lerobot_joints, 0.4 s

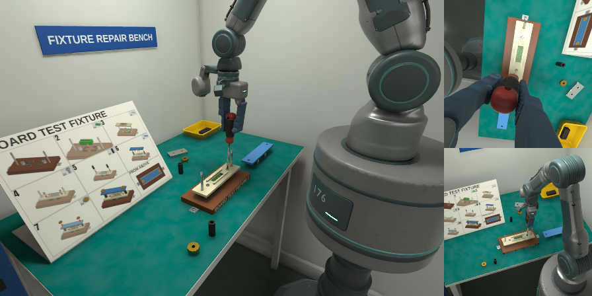R joints 44 21 127 2 31 102, 335 -293 201, 2 0 -100, 53 -85 1, 30. Torso joints 258. Base. Camera 589 408 483, -29 -86 -43, -95 32 0
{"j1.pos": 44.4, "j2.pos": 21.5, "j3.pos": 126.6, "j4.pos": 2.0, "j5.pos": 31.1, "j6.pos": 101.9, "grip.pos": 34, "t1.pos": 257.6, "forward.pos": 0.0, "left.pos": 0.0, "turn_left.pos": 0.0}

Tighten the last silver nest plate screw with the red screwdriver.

{"j1.pos": 44.3, "j2.pos": 21.7, "j3.pos": 126.7, "j4.pos": 0.6, "j5.pos": 30.9, "j6.pos": 142.8, "grip.pos": 24, "t1.pos": 257.5, "forward.pos": -0.1, "left.pos": 0.0, "turn_left.pos": 0.0}
